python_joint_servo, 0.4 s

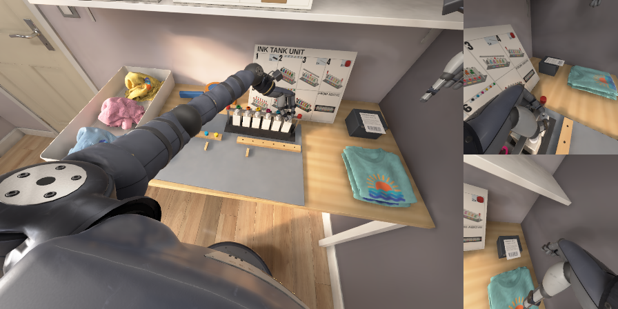R joints 97 34 -81 72 -122 87 -118, 701 -260 342, 0 0 -100, 89 -46 0, 96, tips 15 -12 123, 21 106 124, 4 106 125, -13 107 122, -28 104 102. L joints 61 16 -45 45 89 -63 -11, 683 61 125, -31 -52 -80, -86 51 0, 6, tips 15 -31 124, 16 -59 126, 6 -45 62, -10 -43 56, -22 -42 51. Torso joints 720. Base. Head 27 56. Camera 113 32 619, 50 25 -83, 46 -89 0
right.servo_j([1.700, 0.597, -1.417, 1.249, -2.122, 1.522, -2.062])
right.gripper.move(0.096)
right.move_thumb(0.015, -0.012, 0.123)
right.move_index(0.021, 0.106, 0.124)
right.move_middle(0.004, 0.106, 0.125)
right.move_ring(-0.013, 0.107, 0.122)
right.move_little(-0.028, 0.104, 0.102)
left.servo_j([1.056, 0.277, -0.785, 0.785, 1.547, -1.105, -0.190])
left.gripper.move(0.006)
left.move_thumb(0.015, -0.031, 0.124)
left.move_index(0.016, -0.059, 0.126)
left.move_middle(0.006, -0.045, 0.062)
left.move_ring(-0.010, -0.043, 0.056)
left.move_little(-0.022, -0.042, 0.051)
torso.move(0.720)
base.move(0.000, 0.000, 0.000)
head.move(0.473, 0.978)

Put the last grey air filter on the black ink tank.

right.servo_j([1.700, 0.596, -1.417, 1.247, -2.122, 1.521, -2.063])
left.servo_j([1.054, 0.271, -0.784, 0.770, 1.548, -1.101, -0.203])
left.move_thumb(0.015, -0.030, 0.124)
left.move_index(0.016, -0.060, 0.126)
left.move_ring(-0.010, -0.042, 0.056)
left.move_little(-0.021, -0.042, 0.052)
